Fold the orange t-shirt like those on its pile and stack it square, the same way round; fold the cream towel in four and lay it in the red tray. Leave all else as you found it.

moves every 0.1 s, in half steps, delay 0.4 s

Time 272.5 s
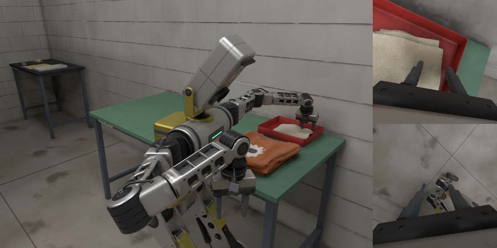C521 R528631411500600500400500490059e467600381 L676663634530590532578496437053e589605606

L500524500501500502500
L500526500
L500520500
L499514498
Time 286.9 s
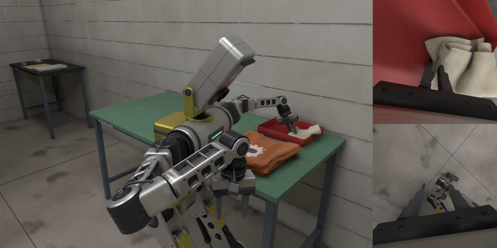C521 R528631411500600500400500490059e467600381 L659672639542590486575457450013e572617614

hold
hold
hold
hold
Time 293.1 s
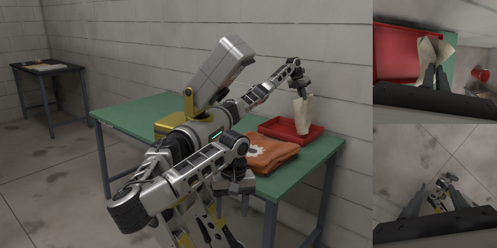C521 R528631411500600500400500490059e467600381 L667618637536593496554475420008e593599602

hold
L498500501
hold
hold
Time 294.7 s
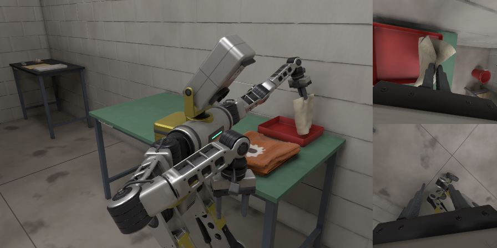C521 R528631411500600500400500490059e467600381 L667618637537593497555476420008e593599602

hold
hold
hold
hold
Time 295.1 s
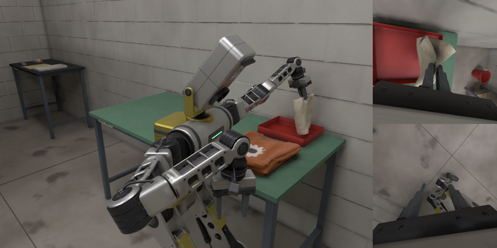C521 R528631411500600500400500490059e467600381 L667618637537593497555476420008e593599602

hold
hold
hold
hold
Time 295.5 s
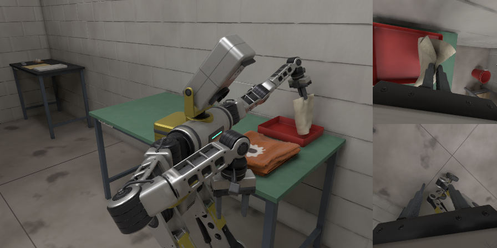C521 R528631411500600500400500490059e467600381 L667618637537593497555476420008e593599602

hold
hold
hold
L507498489503508501500
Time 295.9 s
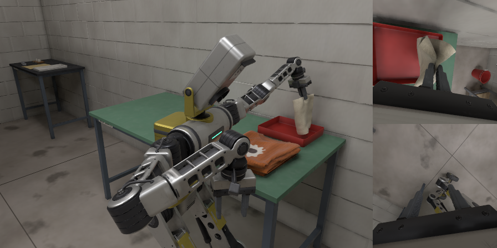C521 R528631411500600500400500490059e467600381 L667618637537593497555476420008e593599602

L515496481505514503500
L519496475505516503500
L517498476505516503500
L516500476504514501500
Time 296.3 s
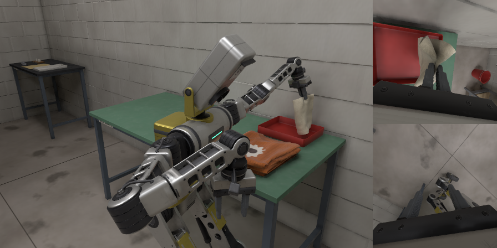C521 R528631411500600500400500490059e467600381 L667618637536593497554476420008e593599602

L516500476504514501500
L516504476503512501500
L515510474503510501500
L510518484
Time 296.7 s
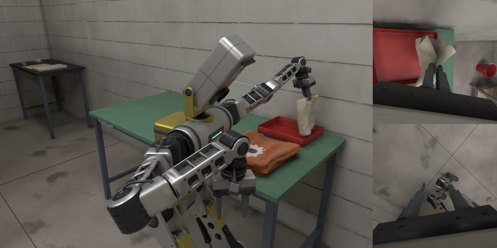C521 R528631411500600500400500490059e467600381 L671617632534594496545479413008e597597599

L503522495500506500500
L496524501497504499500
L493524504496502499500
L487522511496500499500
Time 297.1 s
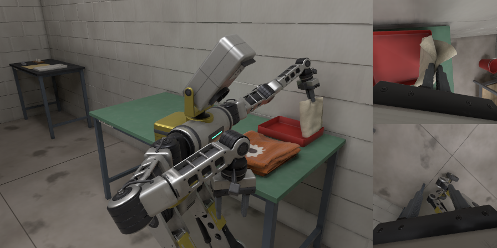C521 R528631411500600500400500490059e467600381 L674619626533594495539482410008e598597597

L485518513496500499500
L483516518
L483516518496500499500
L485516517496498499500
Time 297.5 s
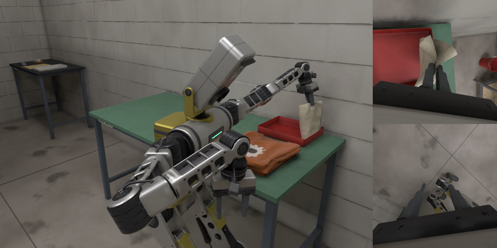C521 R528631411500600500400500490059e467600381 L673624627533594493538480410008e596600600

L484516516495498497500
L484516516495498497500
L482516516495496497500
L484516516
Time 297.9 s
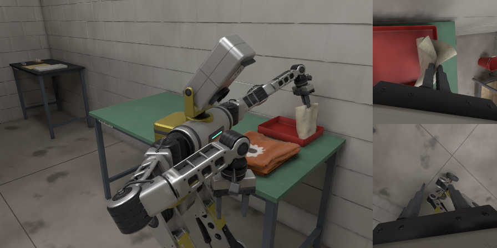C521 R528631411500600500400500490059e467600381 L669628631533594490539477411008e592601604

L485516517496498499500
L486516515493498498500
L484518516495496497500
L482516516495496497500e480508515
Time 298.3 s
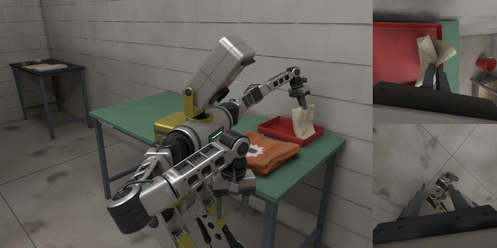C521 R528631411500600500400500490059e467600381 L666632634535593489541474413008e587602607

L484516516495496497500
L486518515495496497500
L486518515496496499500
L485516517496496499500
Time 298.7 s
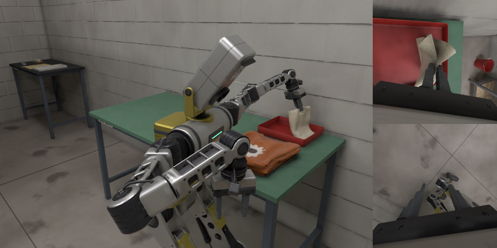C521 R528631411500600500400500490059e467600381 L663635638536592487543471414008e582602610

L485516517495496497500
L485516517495496497500
L486516515495496497500
L486518515496496499500
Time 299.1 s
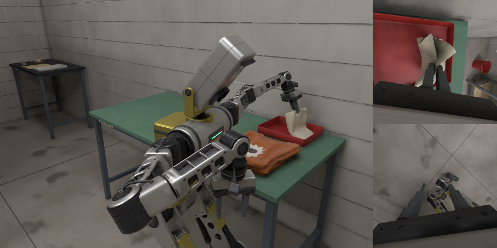C521 R528631411500600500400500490059e467600381 L660639641538591485545468417008e579603612

L486518515496496499500
L490510509
hold
hold
